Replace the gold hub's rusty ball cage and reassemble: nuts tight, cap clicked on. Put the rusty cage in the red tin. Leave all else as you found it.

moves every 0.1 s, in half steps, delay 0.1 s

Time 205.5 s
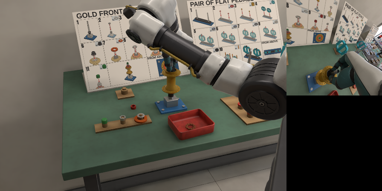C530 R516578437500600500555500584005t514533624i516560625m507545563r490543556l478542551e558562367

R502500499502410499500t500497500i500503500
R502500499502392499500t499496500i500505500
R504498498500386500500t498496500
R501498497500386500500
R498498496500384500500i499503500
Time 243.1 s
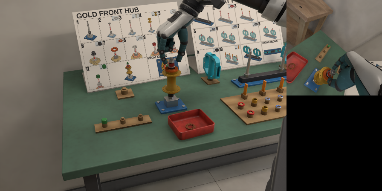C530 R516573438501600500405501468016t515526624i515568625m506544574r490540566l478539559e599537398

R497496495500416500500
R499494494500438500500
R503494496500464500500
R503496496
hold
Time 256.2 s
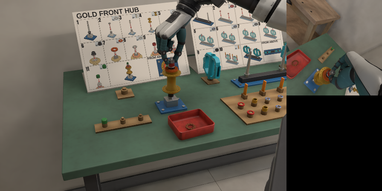C530 R516573438501600500408501462003t515535623i515562625m506544570r490540562l479539556e593538398

R501496497501586502500t502513496m500500497r500500497l500500498
R498496496501584502500
R498496496501584502500m500500497r500501497l500500498
R498496496500586500500
R498496496500588500500t501514495m500500497r500501498l500501498
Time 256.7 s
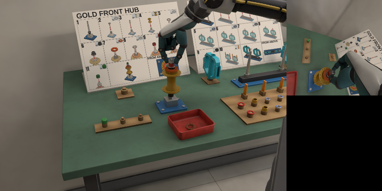C530 R516573437500600500408500539004t516534624i515562625m506544566r490540558l479540553e610536395

R498496496502596499500
R499496498502606499500
R497496499502610499500m500501499r500501499l500501499
R497496499501612497500
R498496496500612496500
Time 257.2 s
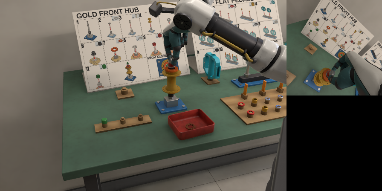C530 R516573437499600500477500597004t515533624i516560625m507544563r490541556l478541552e587561377

R498496496500608496500t502516495i502488496r499502499
R499496498501588497500
R499496498501564497500
R499496498499534498500
hold
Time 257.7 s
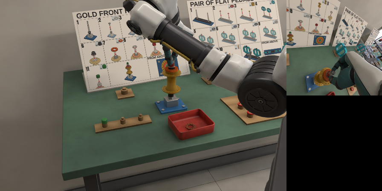C530 R516573437500600500553500585005t514533624i516560625m507545563r490543556l478541551e558561369

R499496498500502500500
hold
hold
R499496498499498498500t503512496i502491497
R499496498499488498500t501503499i501497499
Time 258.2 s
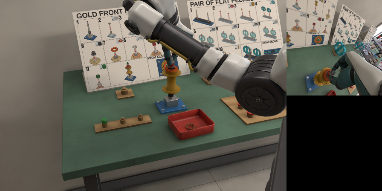C530 R516573437500600500555500583005t514533624i516560625m507545563r490543556l478541551e557560369

R500496500500450500500t500499500i500501500
R500496500500410500500t500497500i499503500
R504496498500390500500t500496500i499505500
R504496498500388500500
R501496497500388500500t499498500
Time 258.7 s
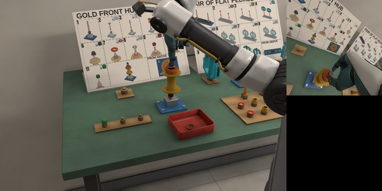C530 R516573438500600500493500600012t515528624i515564625m507545563r490543556l478541551e573564371

R498496496500390500500m500500501
R496496493498392501500t500499500i500501500m500501504r500499502l501499504
R496496493498396501500t501499500i500502500m500500505r500498506l500499503
R497496495499402503500m500497506r500498504l501498506
R497496499499412503500m500499506r500498506
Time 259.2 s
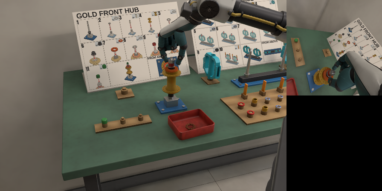C530 R516573437501600501413501549015t514527624i515567625m507545567r490542559l478540554e606545390

R498496501498418501500m500500505r500499505l500500503
R498496501498418501500r500499505l500500502
R497496499498416501500m500500502r500500502l500500502
R497496499498414501500r500500501
R496496497500408500500l501500501
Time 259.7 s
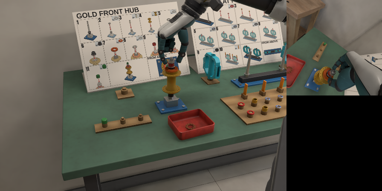C530 R516573438501600500403501474015t515526624i515568625m507544573r490540566l478539559e603536398

R498496496500404500500
R497496495500418500500
R497496495500438500500
R502496495499468498500
hold
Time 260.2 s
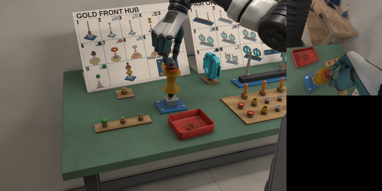C530 R515573437499600500443499418014t515526624i515568625m507543573r490540566l479539560e576538398

hold
R504496498502500499500
hold
Rt500504500i500496500
Ri500491500
